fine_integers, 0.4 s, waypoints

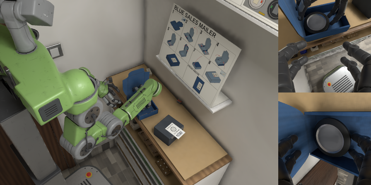R 531 -24 934, 16 51 -85, -24 -81 -53, 106, tips 18 -61 146, 18 61 147, -18 61 147, -18 -61 146. L 399 37 990, 53 -37 -76, -57 -82 0, 71, tips 19 44 147, 18 -44 147, -18 -44 147, -18 44 147. Base. Camera -164 -756 2050, 47 50 -73, 73 -69 0
53091,-2441,93424,-25562,3693,-1132,10639,1813,-6111,14626,1842,6128,14681,-1842,6083,14676,-1842,-6087,14611,39937,3655,98973,26459,-8287,9713,7140,1882,4367,14693,1842,-4373,14652,-1842,-4389,14675,-1842,4384,14707,0,0,0

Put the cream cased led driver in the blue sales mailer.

53259,-2077,93655,-25127,3669,-1146,10620,1821,-6157,14668,1842,6094,14688,-1842,6083,14673,-1842,-6143,14595,39936,3673,98969,26464,-8292,9721,7160,1878,4390,14694,1842,-4351,14677,-1842,-4411,14700,-1842,4415,14707,12,-6,0
